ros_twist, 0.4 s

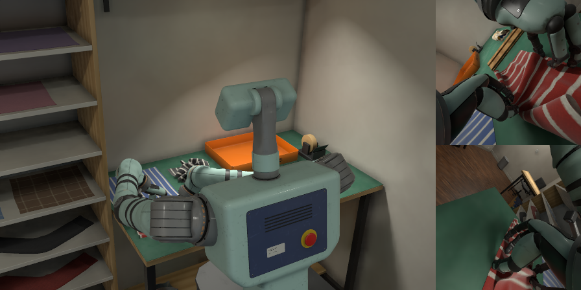R 504 57 13, 12 2 -99, 4 100 2, 33, tips 13 7 104, 18 65 105, 3 40 105. L 617 59 12, 0 -1 -100, 1 100 -1, 3, tips 13 -26 104, 18 -45 104, 3 -38 104. Base. Camera -784 619 1013, 78 -44 -44, -48 -87 2

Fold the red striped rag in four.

right_twist: {linear: {x: 0.000, y: -0.001, z: 0.000}, angular: {x: 0.00, y: 0.00, z: 0.00}}
right_gripper: {position: 0.011}
right_thumb: {thumb_x: 0.002, thumb_y: 0.017, thumb_z: -0.002}
right_index: {index_x: 0.000, index_y: -0.012, index_z: -0.001}
right_middle: {middle_x: 0.000, middle_y: -0.008, middle_z: -0.003}
left_twist: {linear: {x: 0.000, y: -0.002, z: -0.001}, angular: {x: 0.00, y: 0.00, z: 0.00}}
left_gripper: {position: 0.000}
left_thumb: {thumb_x: -0.001, thumb_y: -0.005, thumb_z: 0.000}
left_index: {index_x: -0.002, index_y: 0.002, index_z: -0.001}
left_middle: {middle_x: 0.000, middle_y: 0.003, middle_z: 0.001}
cmd_vel: {linear: {x: 0.000, y: 0.000}, angular: {z: 0.000}}
